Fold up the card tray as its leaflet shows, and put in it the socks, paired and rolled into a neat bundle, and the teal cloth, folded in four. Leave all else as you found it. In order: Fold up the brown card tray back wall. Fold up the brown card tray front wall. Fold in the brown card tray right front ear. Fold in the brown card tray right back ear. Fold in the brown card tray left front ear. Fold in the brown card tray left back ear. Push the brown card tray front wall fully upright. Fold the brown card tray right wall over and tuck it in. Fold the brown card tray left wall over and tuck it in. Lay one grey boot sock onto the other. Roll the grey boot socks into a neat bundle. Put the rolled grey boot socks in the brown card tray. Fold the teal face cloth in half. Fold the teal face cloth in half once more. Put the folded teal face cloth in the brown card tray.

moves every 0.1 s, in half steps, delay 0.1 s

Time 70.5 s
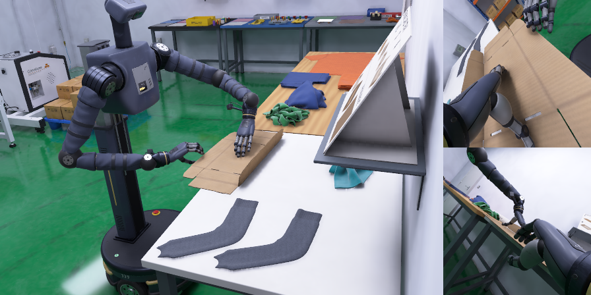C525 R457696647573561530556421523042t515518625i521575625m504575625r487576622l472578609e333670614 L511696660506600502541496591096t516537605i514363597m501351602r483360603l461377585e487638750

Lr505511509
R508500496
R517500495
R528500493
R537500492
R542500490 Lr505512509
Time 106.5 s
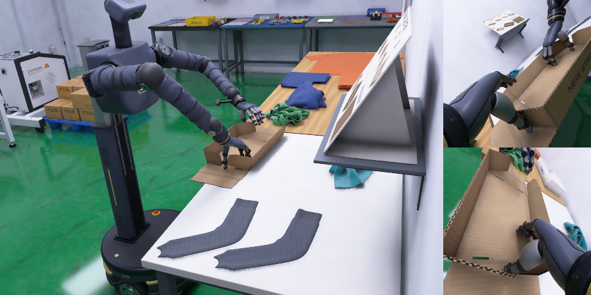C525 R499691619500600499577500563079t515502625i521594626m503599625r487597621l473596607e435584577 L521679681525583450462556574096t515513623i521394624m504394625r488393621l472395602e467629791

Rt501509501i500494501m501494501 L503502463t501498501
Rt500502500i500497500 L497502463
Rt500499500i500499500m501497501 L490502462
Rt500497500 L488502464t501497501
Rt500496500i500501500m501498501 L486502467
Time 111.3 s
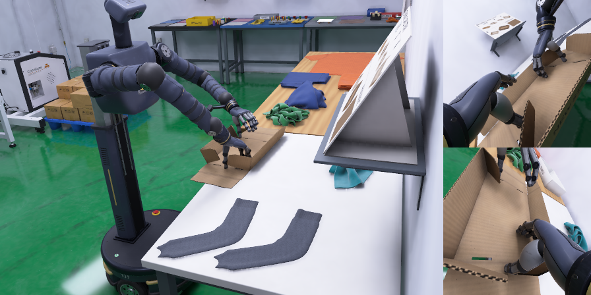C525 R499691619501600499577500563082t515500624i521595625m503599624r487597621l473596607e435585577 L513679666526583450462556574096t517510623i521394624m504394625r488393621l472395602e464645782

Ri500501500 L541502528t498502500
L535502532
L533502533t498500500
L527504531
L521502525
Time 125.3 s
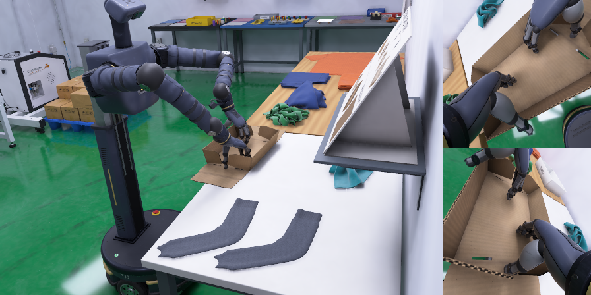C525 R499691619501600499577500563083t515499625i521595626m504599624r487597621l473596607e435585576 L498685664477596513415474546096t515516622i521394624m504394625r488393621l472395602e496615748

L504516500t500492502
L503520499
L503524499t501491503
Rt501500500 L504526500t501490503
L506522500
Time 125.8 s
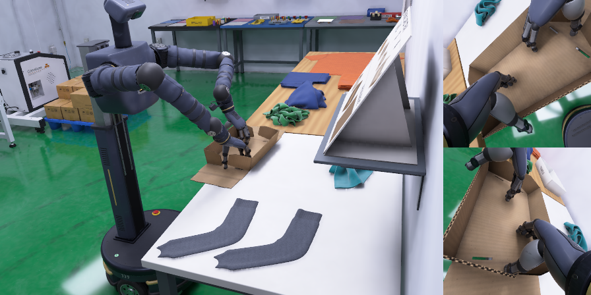C525 R499691619501600499577500563084t514499625i521595626m503599624r487597621l473596607e435585577 L498687663477596512415474546096t515512623i521394624m504395625r488393621l472395602e496616748

L502520501t501494501m500497500
L501518503
Lm501494500
Lt500499500m501493500
Lt500502499m501492500
hold
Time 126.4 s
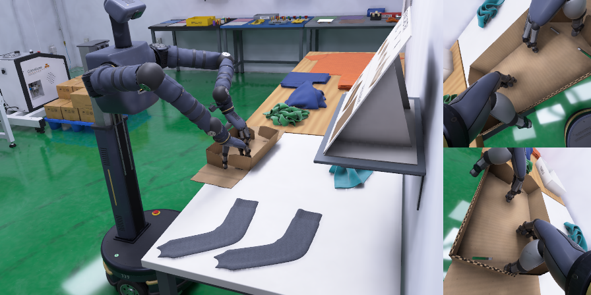C525 R499691619501600499577500563084t515499625i521595626m503599624r487597621l473596607e435585577 L499688663479597511415476547095t516506624i521394624m504398625r488393621l472395602e496617748

Lm500491500
Lm500490500
Lm500489500
Lm500489500
R494522498 Lt500501501m501488500
R494514498 Lt500503500m501487499
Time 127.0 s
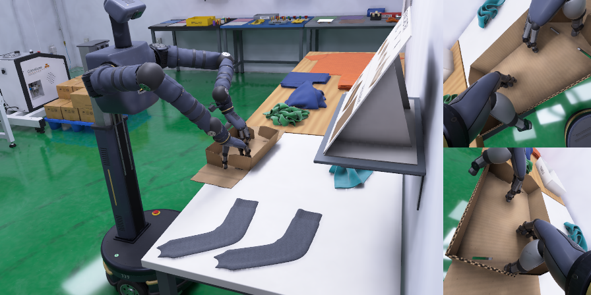C525 R499691619501600499577500563084t515499625i521595625m503599624r487597621l473596607e435585577 L499687663480597511415477547096t516508623i521394624m504397626r488393621l472395602e495617748

R494502498m501497501e502492505 Lt500503500
R496486499t500501500i500499500m501496501 Lt500502500m501486498
R501468498499500504500t500503500i500498500m501496500 Lm501485498
R503456499503500499500t500498500i500501500m500499500 L501520503t500499500m501484497
R501454498504500495500 Lt500497501m500483497
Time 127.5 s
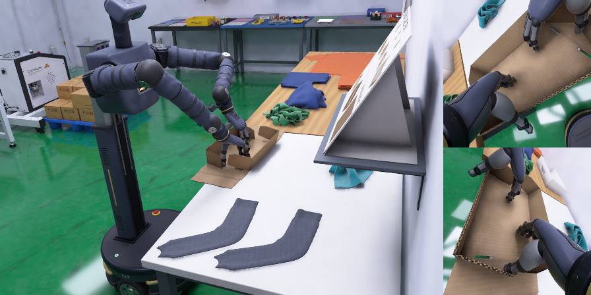C525 R497686619499600498577502563080t515500625i521595625m504596625r487597621l473596607e433579576 L499687663480597511415477546096t515515622i521394624m504397626r488393621l472395602e496617748

R501456496507500494500
R502458494507500494500 L502522501m500483496
R500458494507500492500 Lt500497501m501482496
R501458496507500492500 Lm501482496
R500468496506500496500
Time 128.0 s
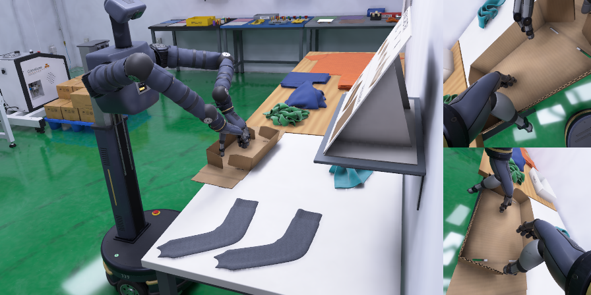C525 R497673618506600504577493563085t515497625i521597625m504596625r487597621l473596607e425574570 L499687663480597511414477547096t515511623i521394624m504395625r488393621l472395602e495617748

R501476496505500498500 Lm501482497
R503490497 Lt500501500
hold
R505504498500500500500 Lt500501500
Lm500487497
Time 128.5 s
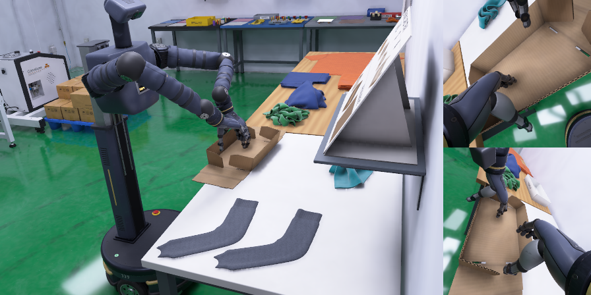C525 R496668618509599507577489563085t515497625i521597625m504596625r487597621l473596607e422573568 L499687663481598511414478547096t515512623i521394624m504391625r488393621l472395602e495617748

R501504496t500503500i500496500m500496500r500495500l500496502
R486504491503500497500t500511500i500488500m500488500r500487500l500489503 Lm500488498
R468502484507502492500t500511500i500488500m500488500r500487500l500488502
R444502473510502489500t500510500i500489500m500488500r500488500l500489500 Lm500488498
R429504467512504485500t500510500i500489500m500489500r500495500l500493499 Lm500489498
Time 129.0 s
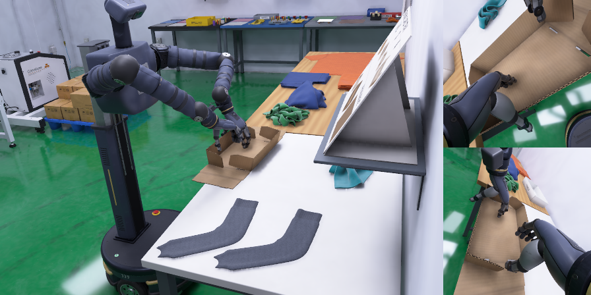C525 R491668616513599510577484562063t515507625i521585625m504585625r487584621l473583610e417574564 L499687663481598511414478547096t515512623i521394624m504392625r488393621l472395602e495617748

R424504468514504484500t500510500i500495500m500495500r500495500l499498499
R427504473514504484500t500503500i500495500m500496500r500496500l500499500 Lm500489499
R434504478514504484500t500503500l500499500
R439504486514502484500 Lm500490499
R450504492512502485500t500512498i500494499m500497499
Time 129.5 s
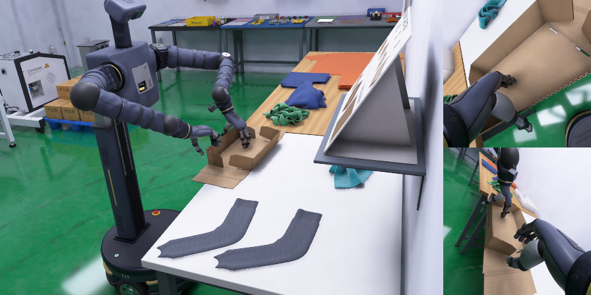C525 R471668610529593521575464556045t515516625i521576626m504576625r487577621l473578609e387588549 L499687663481598511414478547096t515512623i521394624m504392625r488393621l472395602e495617748

R458504497511502487500t500502500i501500500m500499500
R470506502510502489500t500499500i500501500 Lm501491499
R480508503510502491500m500501500 Lt500501500
R486508503507502492500m500501500
R487510506505504493500 L500522504m500492499
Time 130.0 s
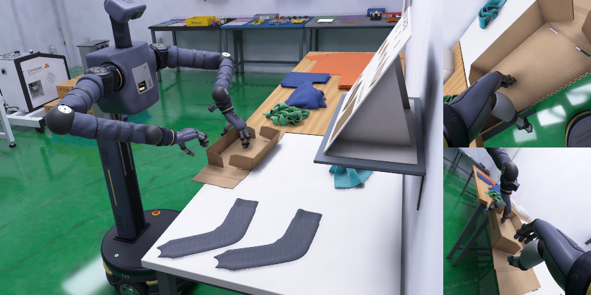C525 R462669610540587528571451551041t515519624i521575625m504575625r487576621l473578609e364606548 L499687663481598511414478547096t515513623i521394624m504392625r488393621l472395602e495617748

R489508507505502493500 Lt500499500
R490508505507502494500 Lt500498500
R488514504507502494500 Lt500499500
R488518504505502493500 Lm500492499
R489520507505502493500
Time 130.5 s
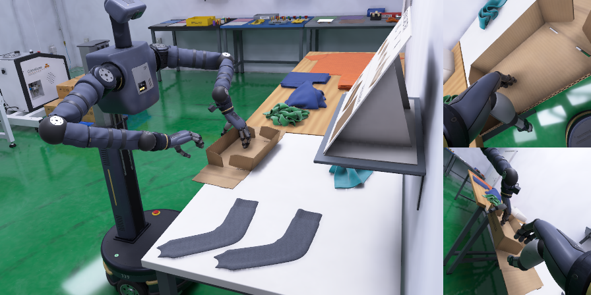C525 R457671612547583531568444547042t515519624i521575625m504575625r487576621l473578609e353617551 L499687663481598511414478547096t515512623i521394624m504393625r488393621l472395602e495617748

R490520505505504493500
R488520504505504493500 Lm500493500
R488520504505502493500e472532519
R485534507508502490500e466546530
R478552509509504486500
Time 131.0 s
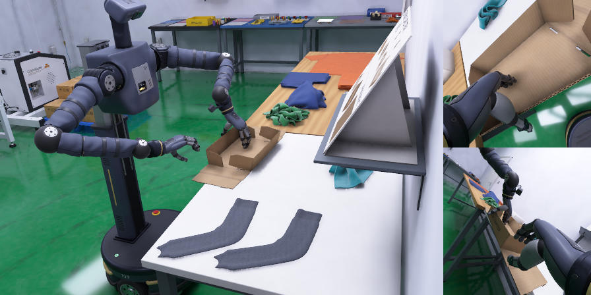C525 R453675613553578533565437543042t515519624i521575625m504575625r487576621l473578609e347625555 L499688663481598510414478547096t515512623i521394624m504393625r488393621l472395602e495617748

R474566507513506483500
R476570506514508480500 Lm500493500
R485572505511508481500
R496574505509504488500
R504574506505500491500
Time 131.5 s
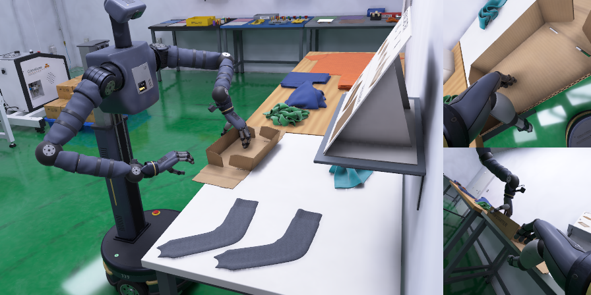C525 R448694616568563538555422531042t515519624i521575625m504575625r487576621l473578609e334649576 L499687663481598510414478547096t515512623i521394624m504393625r488393621l472395602e495617748

R506576507505500493500 Lm500494500
R505576508504500495500
R505570508504500495500
R515564501504500495500
R532558493
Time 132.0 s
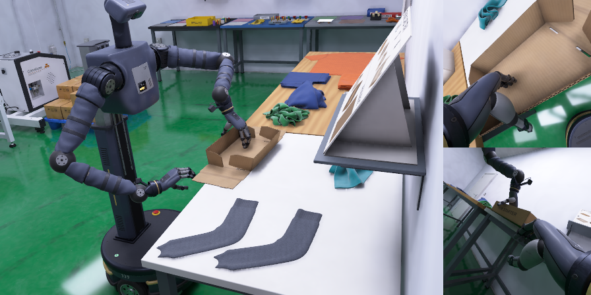C525 R449713618572557540550418528042t515519624i521575625m504575625r487576621l473578609e340662586 L499688663481598510414478547096t515512623i521394624m504393625r488393621l472395602e495617748

R550544484
R560524477 Lm500494500
R558506476 Lt500499500
R548498479 Lm500494500
R531496486 Lt500498500
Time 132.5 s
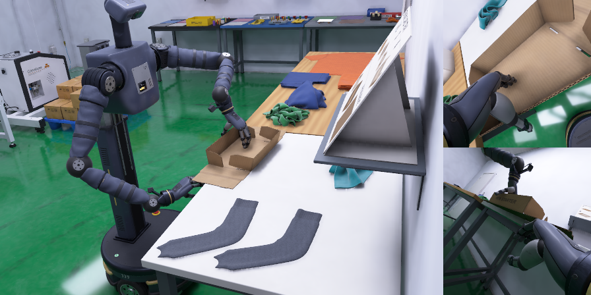C525 R461718613572556541549417528042t515519624i521575625m504575625r487576621l473578609e352667586 L499688663481598510414478547096t515512623i521394624m504393625r488393621l472395602e495617748

R516498491 Lt500500501
Lm500494500
Lt500501500
hold
R503500499 Lm500495500
R503494499
R504484500
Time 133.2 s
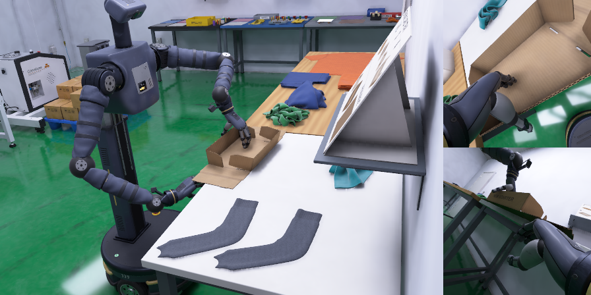C525 R464717612572557540550418528042t515519624i521575625m504575625r487576621l473578609e355667585 L499688663481598510414478547096t515513623i521394624m504393625r488393621l472395602e495617748

R504476500 Lt500499500m500495501
R504472500
R503472499
R505470498
R505468498500500500500
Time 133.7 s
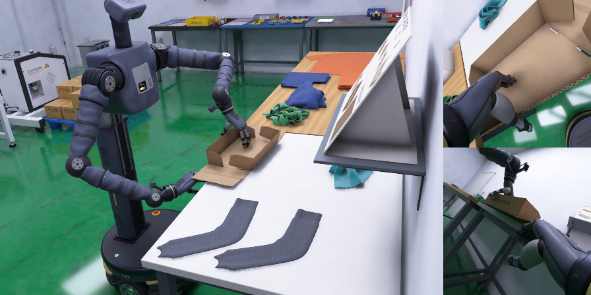C525 R464711612572557540550418528042t515519624i521575625m504575625r487576621l473578609e353664583 L499687663481598510414478547096t515512623i521394624m504394626r488393621l472395602e495617748

R505470498
R504468500
R503468497
R503468497m499503501
R505468498m499504501 Lm500495500
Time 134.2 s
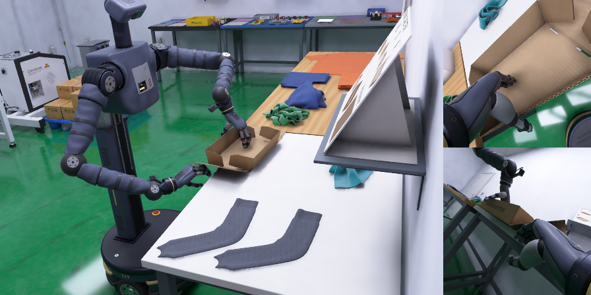C525 R465703611572557540550418528040t515519624i521575625m504573625r487576621l473578609e350661579 L499687663481598510414478547096t515512622i521394624m504393626r488393621l472395602e495617748

R507470498
R508472496500498500500m500504500
R511472493500494500500
R514474492500494500500m501503500
R516476491500494500500
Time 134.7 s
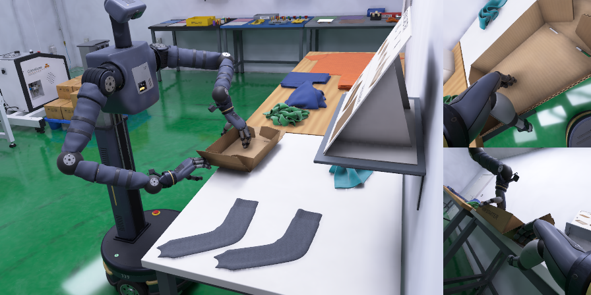C525 R466694610571557542549418529042t515519624i521575625m503576626r487576621l473578609e351656574 L499687663481598510414478547096t515512622i521394624m504393625r488393621l472395602e495617748

R519476490499494502500 Lt500499500
R521476489499494502500 Lt500498500
R519478488500494500500i500501500m500501499 Lt500497500
R517484489500494500500 Lt500496501
R513492494i500502500m500501500
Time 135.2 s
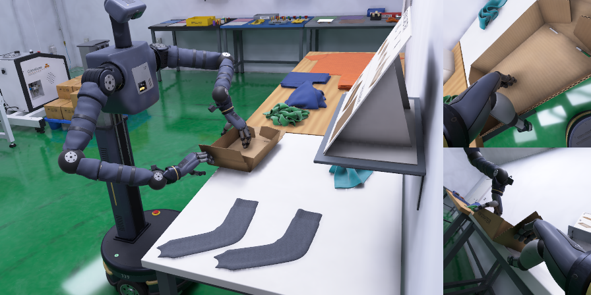C525 R470688608569557545547418531042t515519624i521574625m504576625r487576621l473578609e354653569 L499687663481598510414478547096t515510623i521394624m504393625r488393621l472395602e495617748

R510498497 Lm500496500
hold
Ri501502500
hold
R506500500
R508498501500498500500i500503500m500499500 Lt501499500
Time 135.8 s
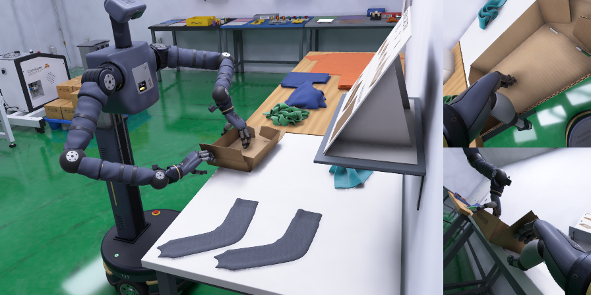C525 R471686607568557546547418532042t515519624i521575625m504576625r487576621l473578609e356652568 L499688663481598511414478547096t515508623i521394624m504393625r488393621l472395602e495617748

R513496499503496499500i500503501
R520492499503494497500
R522490499504492495500 Lm500497501
R523490500504492495500 Lt500499501
R523490500504492495500i500505500
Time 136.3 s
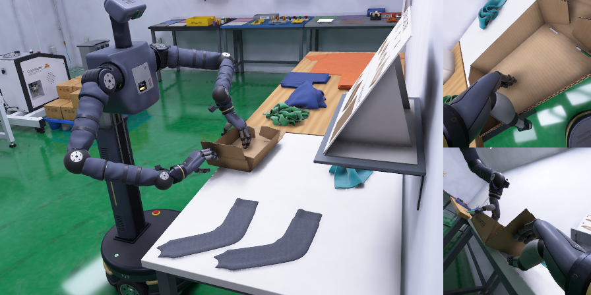C525 R475684607567553552542415532041t515519624i521574626m504576625r487576621l473578609e361653568 L499688663481598511414478547096t516508623i521394624m504393625r488393621l472395602e495617748

R521488501504492495500
R521488501504492495500 Lt500499500
R521488501506494496500
R519488505506494496500i499505500
R519488505504494495500
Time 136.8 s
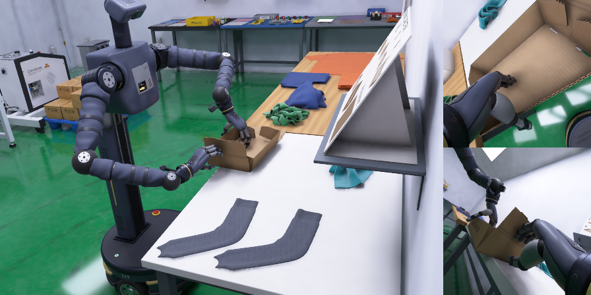C525 R479680607566547558536412531042t515519624i521575625m504576625r487576621l473578609e366654568 L499688663481598511414478547096t516508623i521394624m504394625r488393621l472395602e495617748

R521488506504494495500
R521488506506494496500
R523488508506492496500i501502501
R527488508503492499500
R529490508500492500500
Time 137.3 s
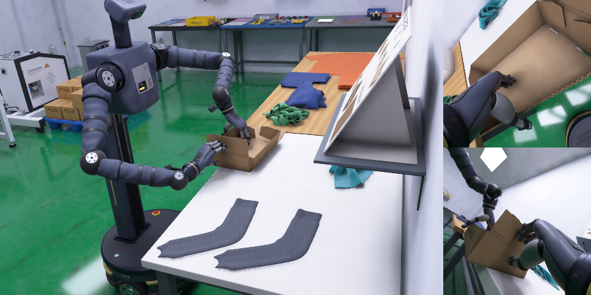C525 R484676609564541565529409529043t515519624i521577626m504576625r487576621l473578609e373656569 L499688663481598511414478547096t516508623i521394624m504394625r488393621l472395602e495617748

R525494507497492501500i500501500
R520496509497494503500
R517500511496494505500
R516502510493494506500i500502500
R514502507493494506500
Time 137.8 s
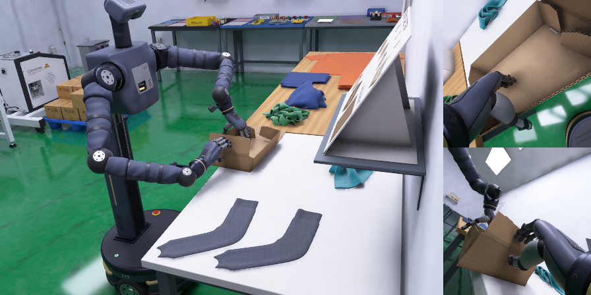C525 R488674611559544568529410534042t515519624i521575625m504576625r487576621l473578609e380655569 L499688663481598511414478547096t516508623i521394624m504393625r488393621l472395602e495617748

R512502507493494506500
R511504506493496506500
hold
R505504504i500504501
R505504504499500502500
